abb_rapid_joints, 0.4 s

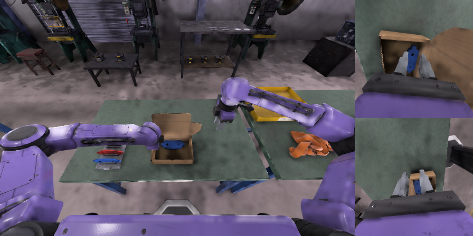R joints 101 54 84 110 -47 -110 1, 475 -201 241, 0 0 -100, -100 -2 0, 31. L joints 86 45 78 126 -94 -93 25, 439 110 127, 35 0 -94, 94 0 35, 31. Torso joints 813. Base. Head 0 50. Camera 127 0 704, 64 0 -77, 0 -100 0
T_ROB_R: MoveAbsJ [101.2,53.5,83.9,109.8,-47.2,-110.1,0.5], vmax, fine, tool0;
T_ROB_R: g_MoveTo 30.8;
T_ROB_L: MoveAbsJ [86.1,45.0,78.2,126.1,-93.6,-93.4,24.6], vmax, fine, tool0;
T_ROB_L: g_MoveTo 31.1;
Set_torso [812.9];
Set_base [0.0,0.0,0.0];
Set_head [0.1,50.0];

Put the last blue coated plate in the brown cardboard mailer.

T_ROB_R: MoveAbsJ [101.2,53.5,83.9,109.8,-47.3,-110.1,0.6], vmax, fine, tool0;
T_ROB_L: MoveAbsJ [87.4,69.8,77.6,130.5,-82.4,-89.5,0.4], vmax, fine, tool0;
Set_head [0.2,50.0];
